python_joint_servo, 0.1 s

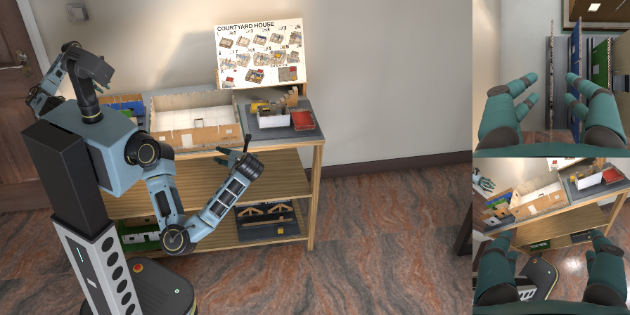R joints -44 36 81 127 -59 93 -116, 283 -395 271, 57 62 -54, 55 -78 -32, 112, tips 19 -66 131, 19 66 131, -19 66 131, -19 -66 131. L joints 34 64 -8 70 -97 95 -150, 508 501 162, 29 -35 -89, -76 -65 0, 40, tips 19 28 131, 19 -28 131, -19 -28 131, -19 28 131. Torso joints 679. Base. Camera -699 -1097 1307, 62 44 -65, 55 -83 -4
right.servo_j([-0.774, 0.629, 1.410, 2.222, -1.025, 1.630, -2.030])
right.gripper.move(0.112)
right.move_thumb(0.019, -0.066, 0.131)
right.move_index(0.019, 0.066, 0.131)
right.move_middle(-0.019, 0.066, 0.131)
right.move_ring(-0.019, -0.066, 0.131)
left.servo_j([0.600, 1.110, -0.139, 1.229, -1.695, 1.659, -2.610])
left.gripper.move(0.040)
left.move_thumb(0.019, 0.028, 0.131)
left.move_index(0.019, -0.028, 0.131)
left.move_middle(-0.019, -0.028, 0.131)
left.move_ring(-0.019, 0.028, 0.131)
torso.move(0.679)
base.move(0.000, 0.000, 0.000)

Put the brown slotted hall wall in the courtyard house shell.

left.servo_j([0.559, 1.106, -0.132, 1.228, -1.692, 1.626, -2.625])
left.gripper.move(0.030)
left.move_thumb(0.019, 0.023, 0.131)
left.move_index(0.019, -0.022, 0.131)
left.move_middle(-0.019, -0.022, 0.131)
left.move_ring(-0.019, 0.022, 0.131)
base.move(0.000, 0.000, -0.001)
